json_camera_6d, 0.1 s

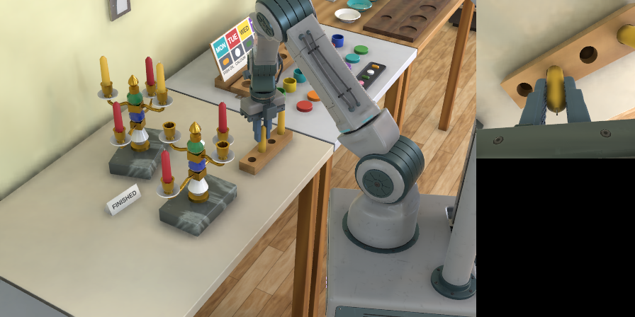R 65 -63 1875, 1 80 60, 86 -31 40, 18. Base. Camera 1153, -1 -80 -60
{"arm": {"position": [0.065, -0.063, 1.875], "rotation": [-0.511, -0.515, 0.689, 0.860, -0.313, 0.404], "gripper": 0.018}, "base": [0.000, 0.000, 0.000]}

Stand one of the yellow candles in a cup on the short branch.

{"arm": {"position": [0.065, -0.063, 1.875], "rotation": [-0.511, -0.515, 0.688, 0.860, -0.313, 0.404], "gripper": 0.013}, "base": [0.000, 0.000, 0.000]}
